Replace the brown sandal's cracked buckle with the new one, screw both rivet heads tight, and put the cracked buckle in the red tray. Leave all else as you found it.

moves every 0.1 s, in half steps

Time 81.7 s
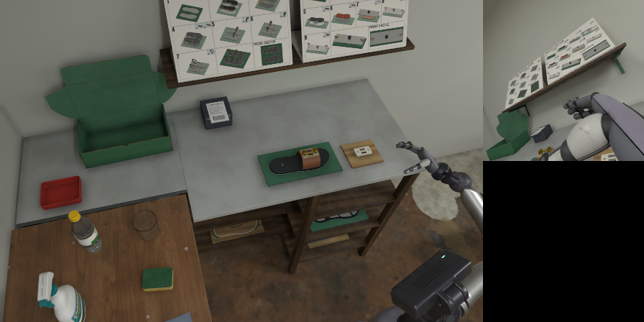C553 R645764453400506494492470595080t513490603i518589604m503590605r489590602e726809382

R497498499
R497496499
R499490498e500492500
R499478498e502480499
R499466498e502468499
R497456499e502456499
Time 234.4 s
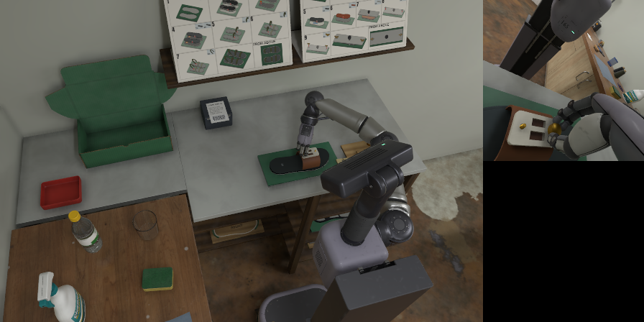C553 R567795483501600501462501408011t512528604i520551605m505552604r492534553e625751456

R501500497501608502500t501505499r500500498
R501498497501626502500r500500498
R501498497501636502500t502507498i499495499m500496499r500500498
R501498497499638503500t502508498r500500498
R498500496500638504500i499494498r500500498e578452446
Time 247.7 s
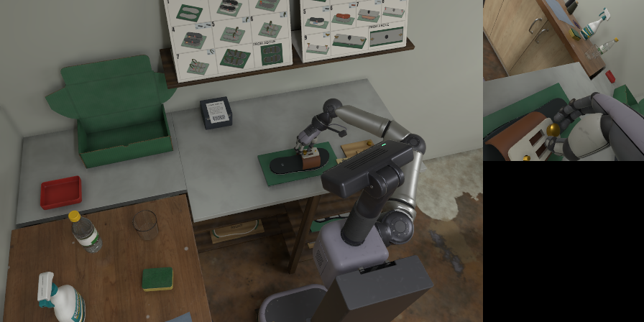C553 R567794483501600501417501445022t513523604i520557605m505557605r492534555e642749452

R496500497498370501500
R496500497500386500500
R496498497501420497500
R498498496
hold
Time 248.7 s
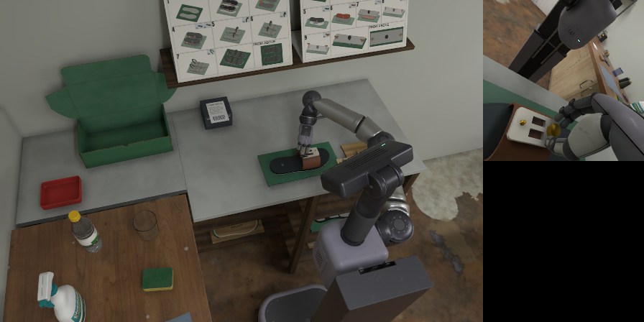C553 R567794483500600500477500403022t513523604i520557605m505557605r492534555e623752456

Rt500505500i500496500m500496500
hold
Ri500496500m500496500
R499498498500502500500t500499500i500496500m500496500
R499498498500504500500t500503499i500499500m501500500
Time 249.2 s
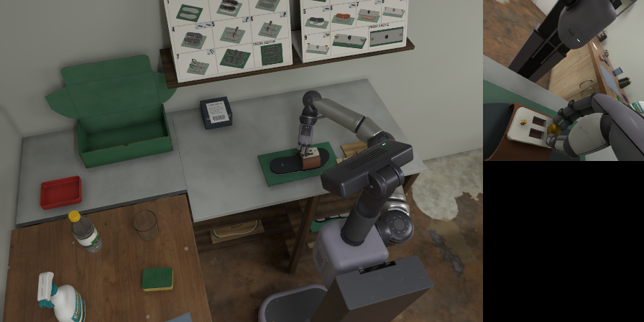C553 R567794483500600500477500403014t513525605i520552605m505552605r492534555e623752456

R498498496500510500500t501508498i499498499m500499499r500500498
R499498498502536499500t501509498i499498499m500498499
R499500498502568499500t501509498i499496499m500497499r500500497e565496492
R500498496500600500500i499495499m500497499
R500498496501622502500t501508498m500496499r500500498
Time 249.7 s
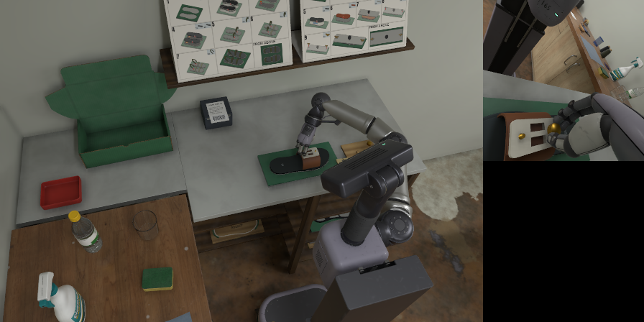C553 R567795483501600501438501421011t512528604i520552605m505552604r492534552e632751455

R500498496501634502500t501509497i499494498r500500498e616476460
R498498496501638502500t501510497r500500498
R498500496499640503500r500500498
R498500496499638503500m500496498r500500498e559438444
R496500496500630504500
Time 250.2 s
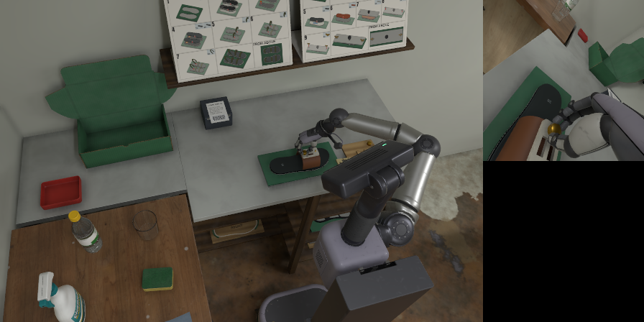C553 R567795483502600500401502513011t512528604i520552605m505552605r492534549e652742445

R496500496500620504500e480386438
R496500496501614502500t503510497r500501499
R496500496500612500500e390354418
R496498497500614500500i500497499r500501499
R497498499501620502500
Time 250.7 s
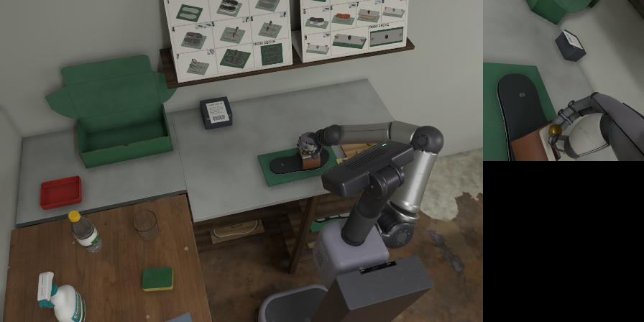C553 R567795482500600499444501583011t510528604i520551605m506552605r492535548e638715430

R497498499503628501500e329428417
R497500499504634498500t505510497i499496499m499494498r500501499
R498500501504638498500
R496500500502640499500e374516484
R496500500502640499500e394534510
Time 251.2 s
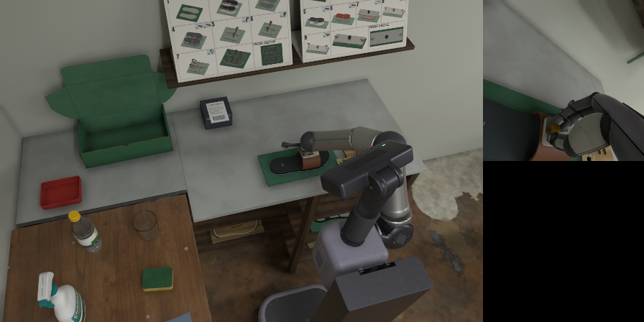C553 R567795482499600500540500592010t514528604i520552605m505551604r492536547e606707418

R495502498499640498500e419548538
R495502498499640498500t501510497i499494498m500497498e435560554
R497502499499640498500
R497502499499638498500e449572559
R496502497497626499500
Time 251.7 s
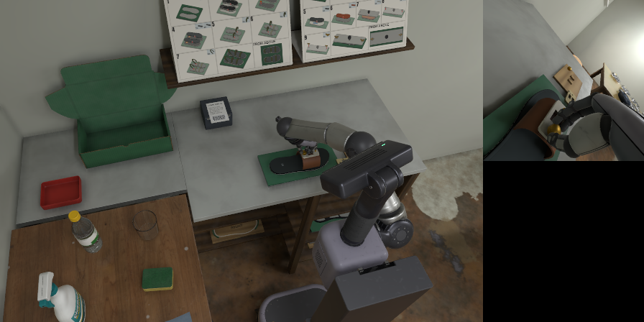C553 R567795483500600501599500512011t512528604i520551605m505551604r492536547e591719427

R496502497497610499500
R496500497497574499500
hold
hold
hold
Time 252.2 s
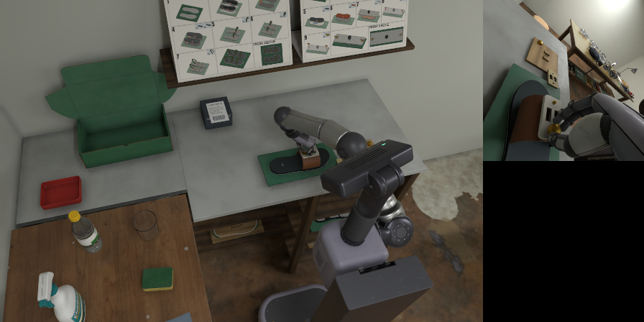C553 R567795483500600500596500471010t512528604i520552605m505551604r492536547e587727434

hold
R498500496500500500500
Rt501508498i499496499m500497499
Rt500503500i500498500m500499500
Rt500499500i500501500m500501500
R499500498500498500500t500498500i500502500m500502500
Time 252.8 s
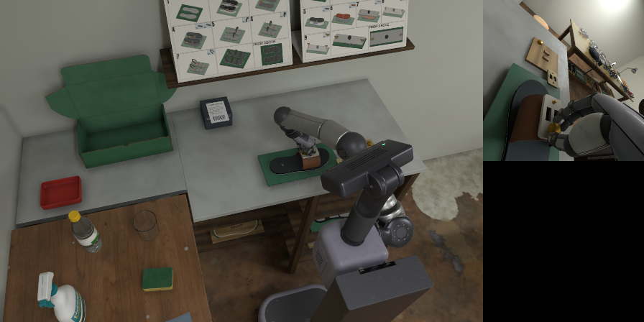C553 R567795483500600500596500471012t513528605i520553605m505552604r492536547e587727434

R499500498500492500500t500497500i500503500m500503500
R499498498500466500500
R501496497500436500500t500498500m500501500e517466476
R501496497500402500500t500497500r500499503e540450473
R501496497500380500500m500501501r500498505e558440469
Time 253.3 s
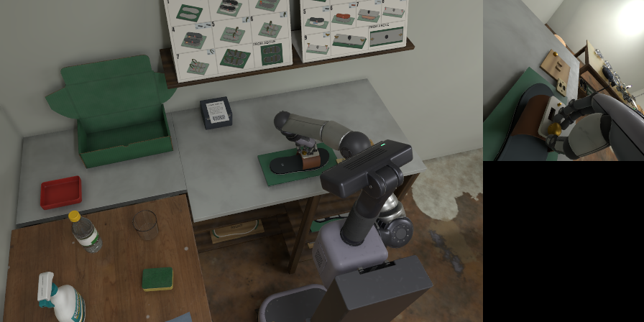C553 R567795483500600500600500503018t512524604i520556605m505555604r492536547e590722430

R499496498500366500500i500501500r500498506
R498496496500362500500t500499500r500499505e578438464
R497496495500362500500t500499500m501501500r500500504
R500496496500362500500e605458481
R500496496500360500500
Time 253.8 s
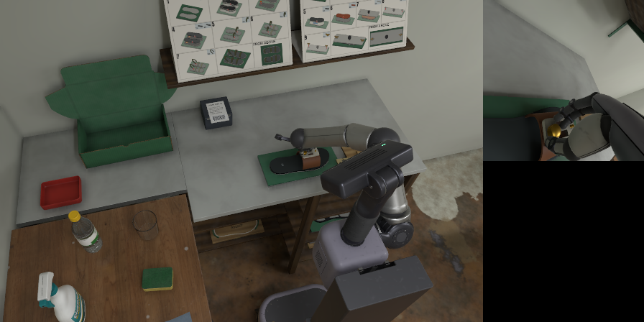C553 R567794483500600500550500586021t512522604i520557605m505556605r492534555e607710424

R501498497500360500500e627492508
R499500498500362500500
R499500498500366500500
R499500498500374500500
R500498500501384502500
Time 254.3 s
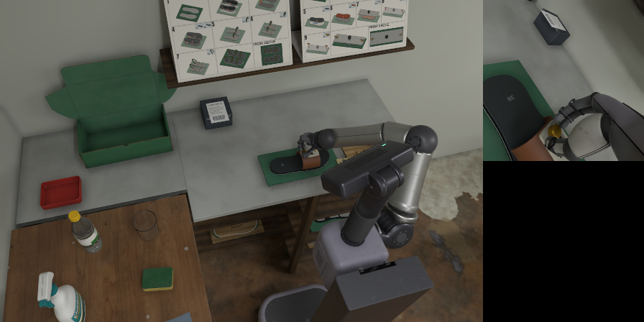C553 R567794482501600500453501588022t512522604i520557605m506557605r492534555e634713429

R501498502501390502500
R502498504501390502500
R504500503500390500500
R501500502500382500500
R500500500500372500500
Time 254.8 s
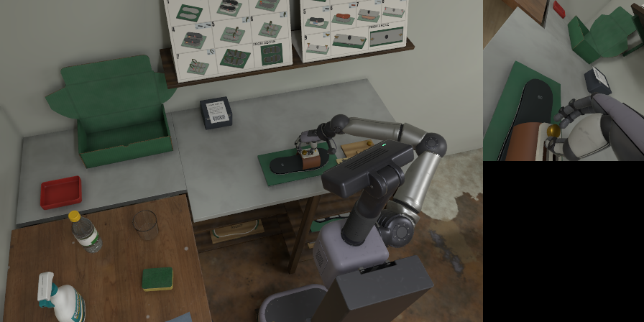C553 R567794483501600500403501525022t512522604i520557605m506557605r492534555e653737442

R497498499501362502500
R497500499501358502500e427562556
R497500499499358503500
R497500499498360501500
R496500497500370500500
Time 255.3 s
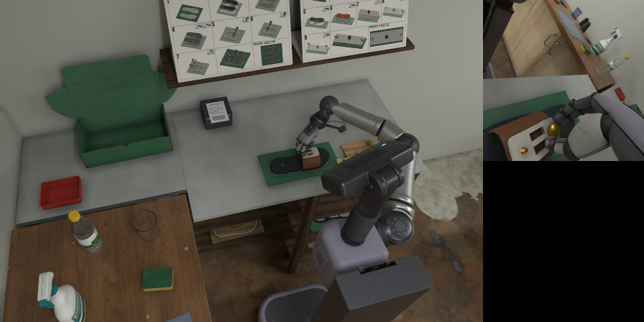C553 R567794483500600500429500430022t512522604i520557605m506557605r492534555e638750454

R496500496500384500500
R496500496500416500500
R498498496501454497500
hold
hold
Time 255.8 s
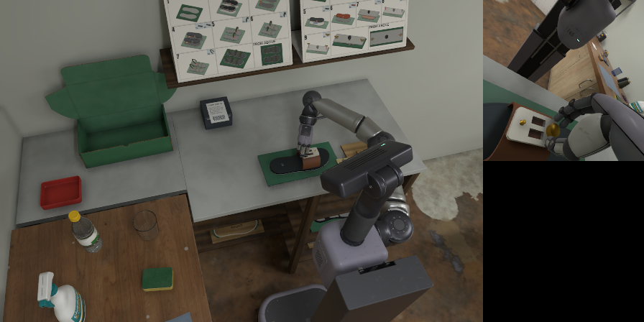C553 R567795483500600500477500403022t512522604i520557605m506557605r492534555e623752456

hold
hold
R497500499t500505500i500495500m500495500
hold
R499500498501502502500t500505500i500494500m500495500
Rt500502500i499498500m500499500
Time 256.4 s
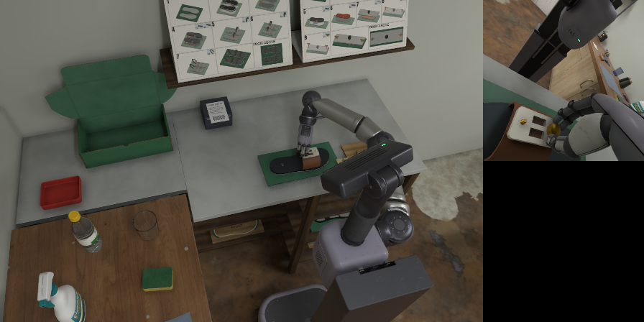C553 R567795483500600500477500403014t512526605i520552606m506552605r492534555e622752456

R499498498500504500500t501506498i499497499m499498499r500500499
R499498498500510500500t501510497i499495498m499496498r500500497
R499500498500536500500t501511497e535502498
R498498496500568500500i499494498m500495498
R501498497500600500500t501510497i499494498r500500498
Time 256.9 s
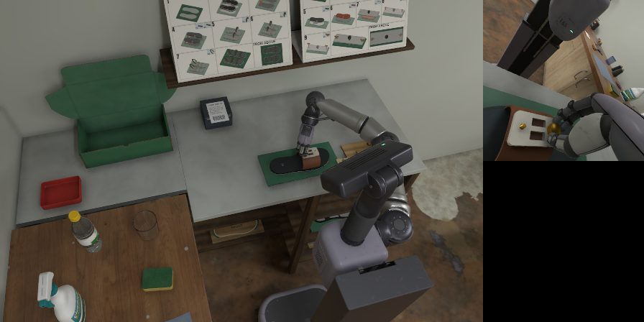C553 R567795483500600500459500409011t512528604i520551605m505551604r492534552e628752456

R500498496500622500500m500496499r500500498e610486474
R500498496500634500500r500500498
R500498496501638502500
R498498496501640502500r500500498
R498498496502638504500e558434442
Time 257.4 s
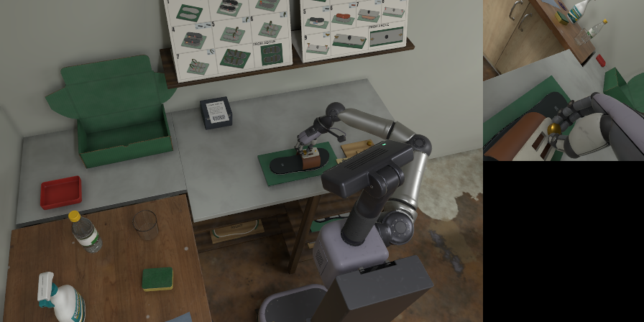C553 R567795483502600501402502482010t511528604i520551605m505551605r492534550e649745448

R496498496500630504500
R496500496500620504500t503510497r500501498e480384436
R495500494499614503500
R496500496501612502500e388352417
R498498496500614500500
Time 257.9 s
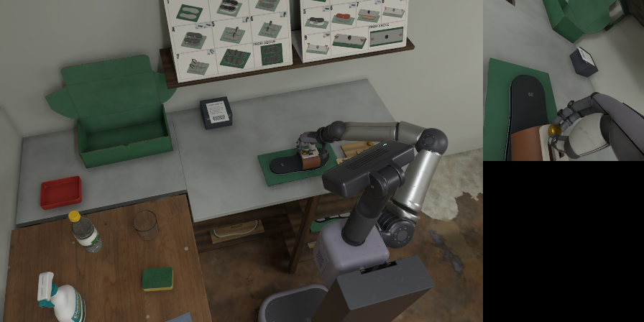C553 R567795482500600500425500566010t510527604i520550605m505551605r492535547e644720434

R499498498500620500500t505510497m500495498r499501499
R500498500502628499500e326430415
R498500501504634498500
R498500501504638498500
R497500499504640498500e376518484
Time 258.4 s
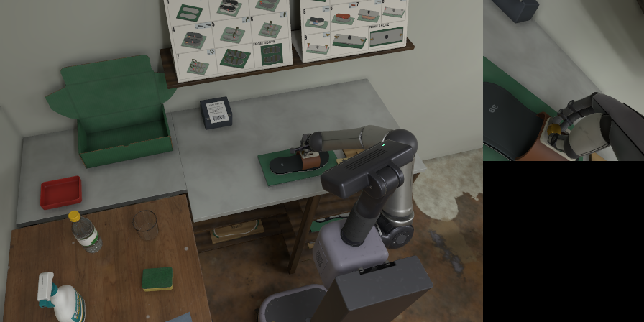C553 R567795482499600499509501600010t512528604i520551605m505551605r491536546e610706418

R496500500502642499500e402536515
R496500500500640500500e428550545
R497500499499640498500e439560557
R496502497497640499500e452568571
R496502497497640499500
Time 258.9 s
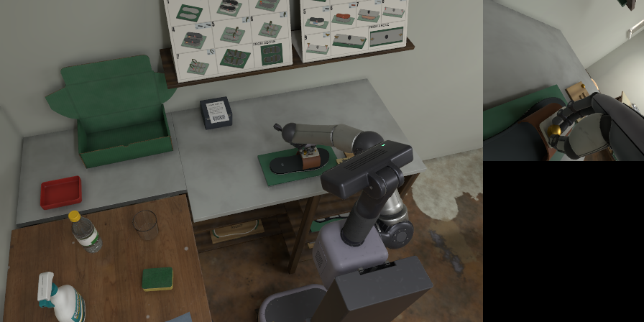C553 R567795483499600501591500542010t510528604i520549605m505551605r491536546e594716425

R496502497497628499500t507511497e466570562
R497502495497610499500
R497502495497574499500
Rt503509497m500493497
hold
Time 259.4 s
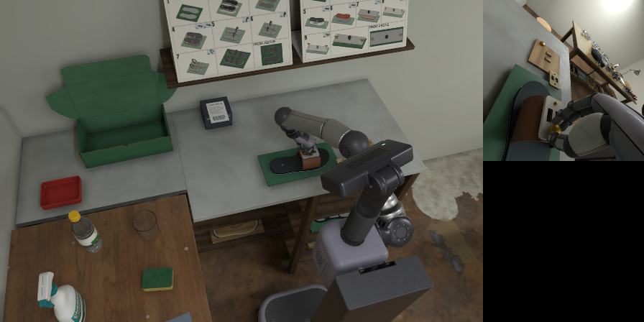C553 R567795483500600501596500472010t514528604i520550605m505552605r491536546e589726435

hold
hold
Rt501505499i499498500m500497499
R496500497t500501500i500499500m500499500
R496500497498502501500t500499500i500501500m500501500
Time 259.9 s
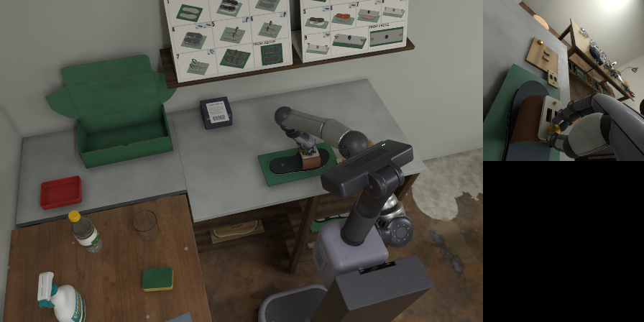C553 R567795483500600501596500471011t514527604i520551605m505552606r491536546e589727435

R496498497498500501500t500498500i500502500m500503500
R499488498500484500500t500496500i500504500m500504500
R506476499499464498500t500492500i500508500m500508500r500499502
R530460507500436500500t500488501i500514500m500512500r501498505e535450471
R561456519500416500500t499490500i500511500m500509499r501498505e565432465
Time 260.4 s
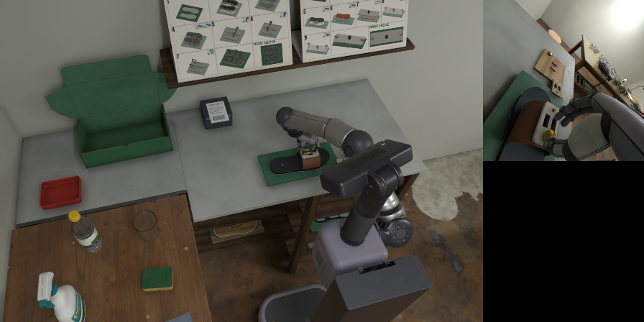C553 R569791484500600500600500494032t513518605i521562605m505563606r491534549e591723432

R600468535500402500500r501498505e599426466
R630488545500398500500m500501500r500500505e624434470
R647504552499396498500e641448474
R651512552499396498500t500499500e654466477
R654516553502396499500r500500501e666484478
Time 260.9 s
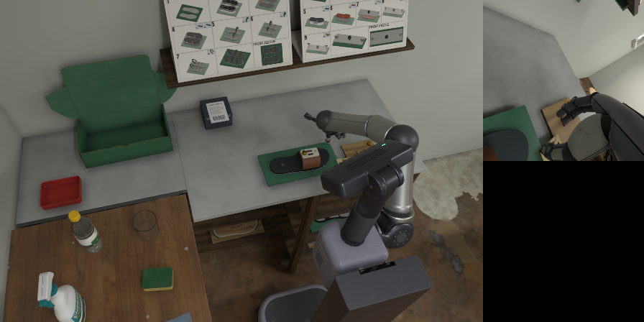C553 R598789495500600500576500565039t513514604i520566605m505565605r492534555e617710426

R653516551500396500500e676508477
R653516551500396500500e687534476
R648518551502398499500e689564475
R632526546502402499500e677590479
R611532539502406499500e657616484
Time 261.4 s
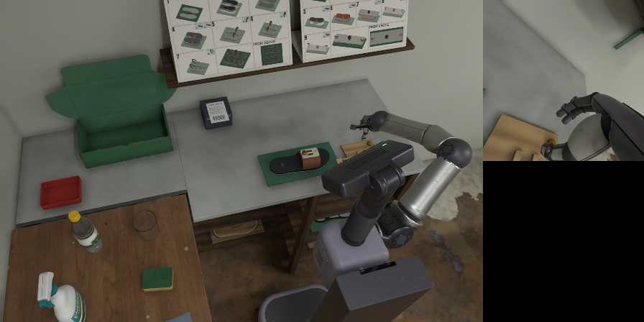C553 R629793506499600499510501599040t513513604i520566605m505565605r492534555e657718421

R584540530502406499500e635636493
R557550521502402499500e608648502
R535550512502410499500
R518540505504426498500
R507524501504450498500
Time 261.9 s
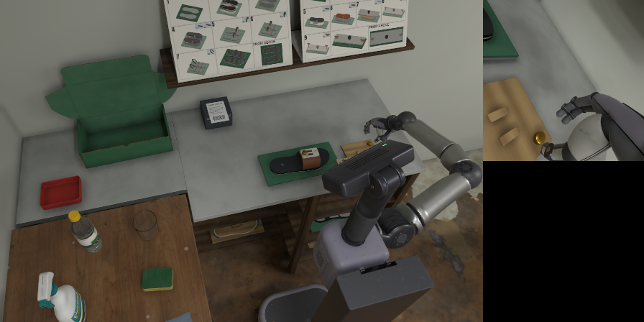C553 R640803510500600500449500586040t513513604i520566605m505565605r492534555e678745422

hold
hold
hold
hold
R499510498t500501500i499498500m500498500
R501522497t500505500i499495500m500495500
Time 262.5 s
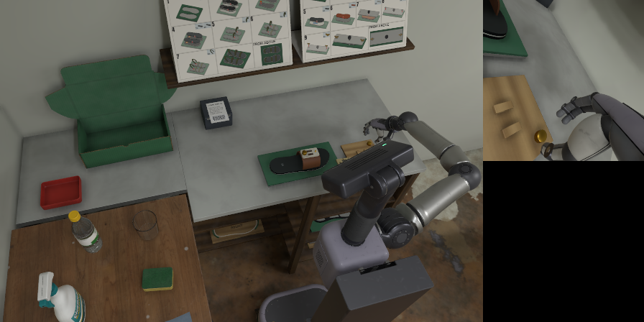C553 R640804510500600501443499582039t513513604i520565605m505565605r492534555e679748422

R501538497m500495500
R502544499i500495500m500495500
R501538497t500501500i500499500m500499500
R499526498t500503500i500498500m500498499r500500499
R499514498t500502500m500499500r499500500
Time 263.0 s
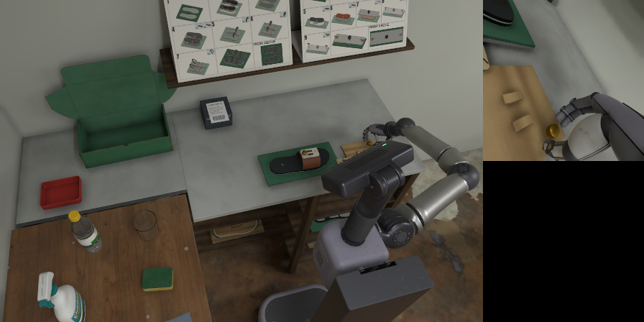C553 R640812510500600500443500582029t513518604i520560605m505560605r492534555e679750423

Rm500498500r499500500
Rt500506499i500496499m500496499r500500499
R497498499t500501500i500499500m500499500r501500500
Rm500501500
Ri500502501r500500501
hold
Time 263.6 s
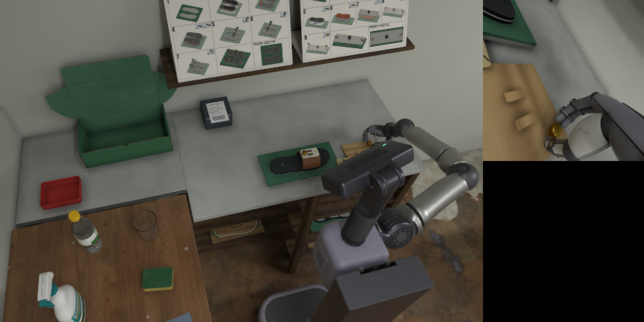C553 R640813510500600501443499582025t513521604i520558605m505558605r492534555e679750424

Rt500503500i500496500m500496500
Rt500504500i500494500
Rt500504500i500494500m500495500
Rt500504500i500495500m500495500
Rm500496500
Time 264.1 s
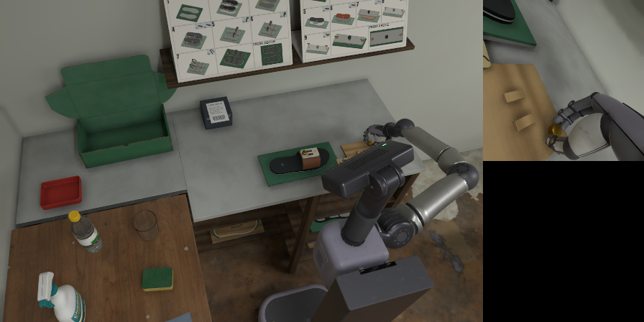C553 R640813510500600501443499582014t513525604i520552606m505552605r491534556e679750424

Rt500503500
Rt500501499i500498499m500499499
Rt500505499i500496499m500498499r500500499
Rt501510497i499494498m500496498r500500497
hold
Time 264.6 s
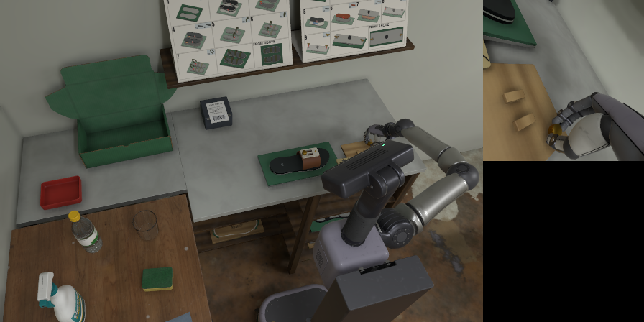C553 R640813510500600501443499582011t513527604i520550605m505551605r491534554e679750424

Rt501511497m500495498
Rt500506498i500496499m500496499r500500498
R499496498r500500498
R499490498r500500498
R499482498498498501500i499497499r500500498
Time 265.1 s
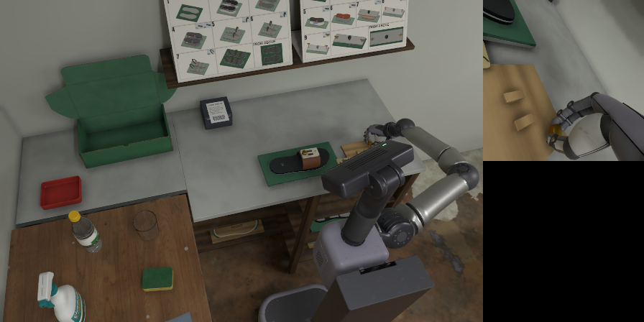C553 R640812510500600501443500582011t513526604i520549605m505551605r491534551e679750424

R497464499498484501500
R497444499500466500500r500501498
R497422499499442498500
R492404497499422498500
R464396486500410500500t501508498r500501499
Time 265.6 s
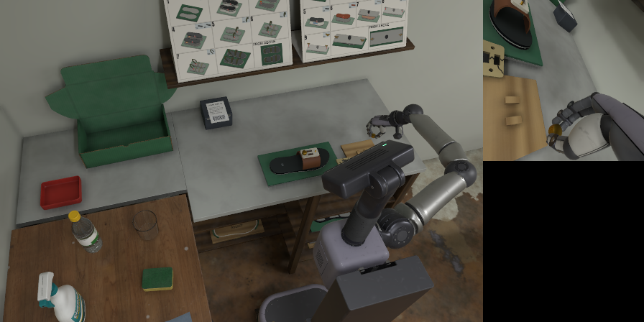C553 R640798509501600499418501557011t513526604i520550605m505551605r491535549e677749426

R431400474501404502500t501509498i499496499m500496498r500501499
R395430460501402502500t501510498m500495498
R370462450500402500500t501510497i499495498r500501499
R354488445500404500500
R351500442498404501500
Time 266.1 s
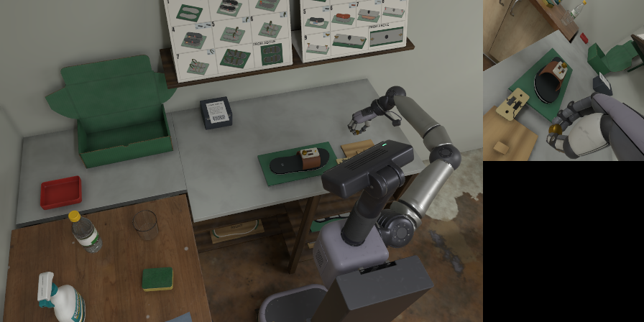C553 R616787501501600500401501488010t513527604i520549605m506551605r491536547e665742436

R353502443498404501500t501508498i500496499m499496498e418492559
R358502443498404501500t501509497m499495498
R370502449500406500500t501510497
R384502455500406500500i499495498
R405502462500406500500m500494498
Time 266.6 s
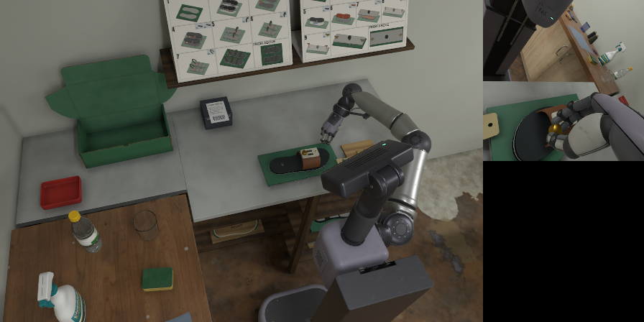C553 R588787490501600500433501425010t513527604i520549605m505551605r491536547e645741448

R424500468498408501500
R446500477499420503500
R463498485499438503500
R479498490500462500500
Rt500507498i499497499m500496498
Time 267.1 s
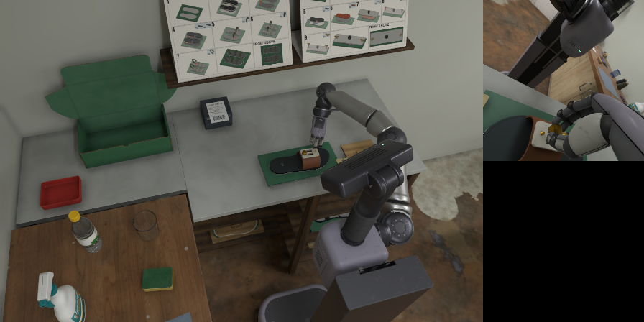C553 R578788486500600499477499403010t514527604i520549605m505550605r491536547e627742453

hold
hold
hold
R501506497
R501514497
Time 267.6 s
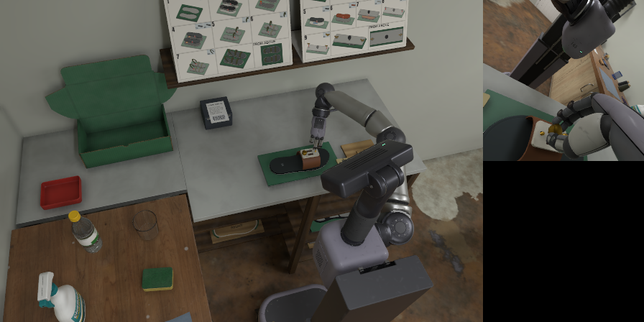C553 R578788486500600500477500403011t513527604i520550605m505551605r491536547e626742453

R503522496
R501524497
R501522497
R498516496
hold
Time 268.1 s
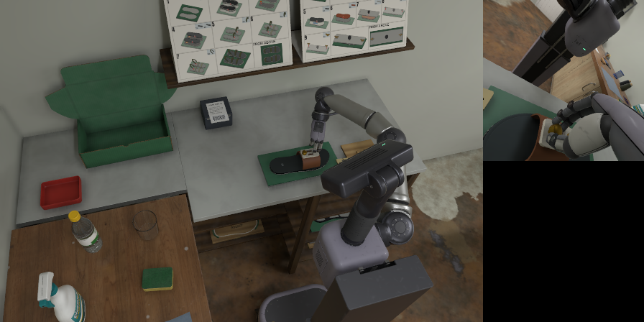C553 R579793486500600500477500403011t513527604i520550605m505551605r491536547e627744454

R498504496
R498502496
R498502496
R496502496
R496502496
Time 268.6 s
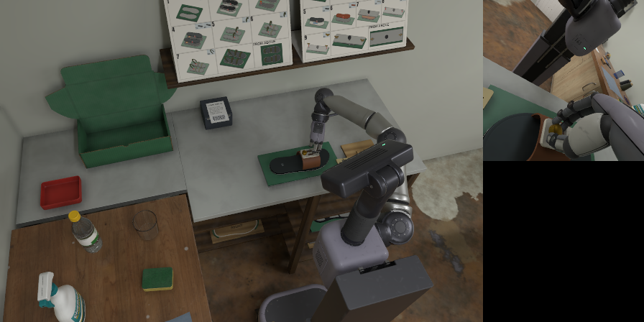C553 R578794486500600500477500403011t513527604i520550605m505551605r491536547e628744454

R496502497
R499504498
hold
R500504500
hold
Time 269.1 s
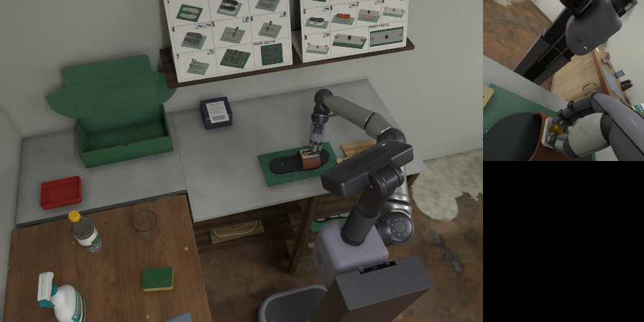C553 R578795486500600500477500403011t513527604i520550605m505551605r491536547e628744454

R499500498
hold
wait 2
Rt499508498e509518504
Ri499496499e515534508
Re517544512
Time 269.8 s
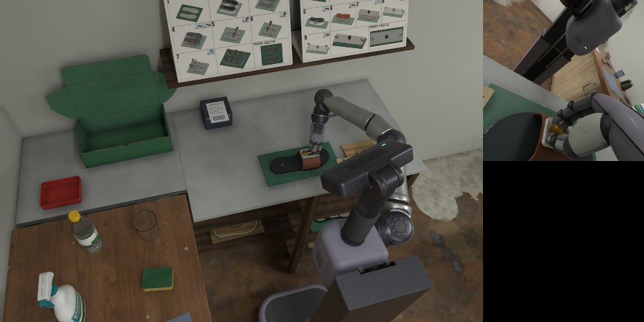C553 R578795486500600500477500403011t513527604i520550605m505550605r491536547e629747455

Rm500495498e514544511
Re512546510
Re507548510
R499500498500506500500e510542506
R499500498500534500500e530518498
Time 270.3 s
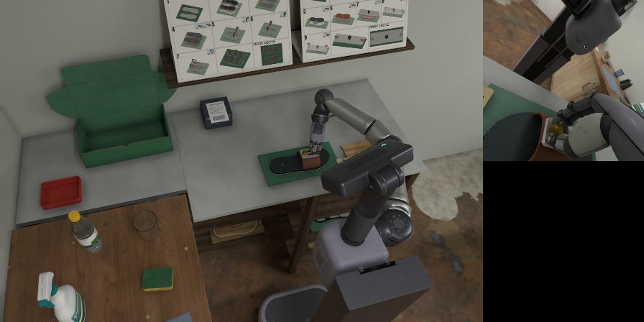C553 R578795486500600500475500403011t513527604i520550605m505551605r491536547e631757457

R499500498502568499500t500509497
R499500498502602499500t500511497i499495499
R499498498500624500500m500494498
R499498498501636502500e612494456
R499500498499640503500t502510497
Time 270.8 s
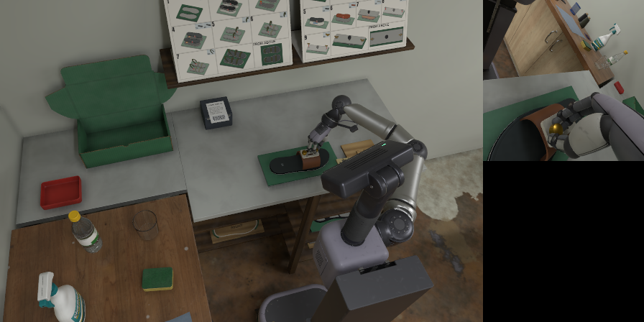C553 R578795486501600501413502451010t511528604i520550606m505551605r491536547e649756451

R497500499499640503500
R497500499499640503500t502508498m500495498
R497498499501632502500t502507498i499496498
R497498499502624504500e524430454
R497500499502618504500t501506498i499496499
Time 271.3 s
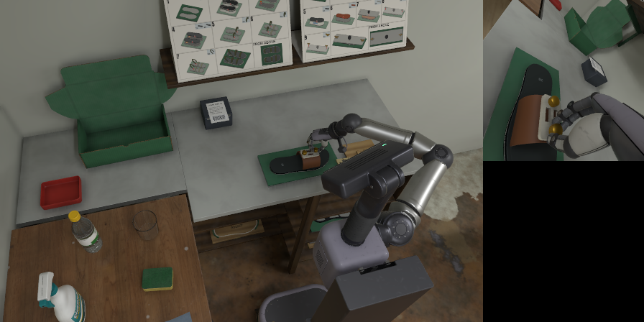C553 R578795486501600500411501546010t513527604i520550605m505551605r491536547e663748440

R497500499501616502500t501508498
R497500499501620502500t501510497i499495499m500494498
R497500499500628500500
R499500498503634501500t502510497m500495498e414434511
R499500498502638499500t502509498i499496499
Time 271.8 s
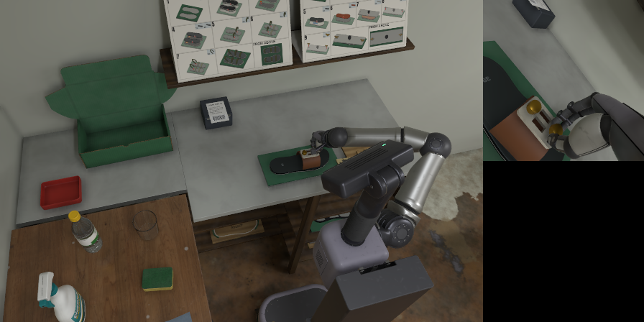C553 R578795486500600499483501599010t512527604i520549606m506551605r491536547e653731438

R500498500502640499500t502508498
R498498501502642499500e375468522
R497500499502642499500t502507498i499497499m500496499
R499500498502640499500m500497499e385504524
R499500498500640500500t502506498i500498499
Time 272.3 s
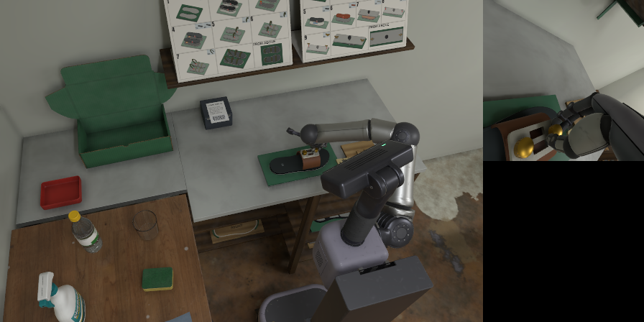C553 R578795486500600500577500564011t513526604i519549606m506550605r491536547e628725442

R498500496499640498500i500499499r500499501e398516515
R498500496499636498500t501507498e394506499
R498500496499624498500t501510497i499498499e399500485
R497498499502602499500t501512497i499496499m499495498e415500482
R497498499503564501500r500501499
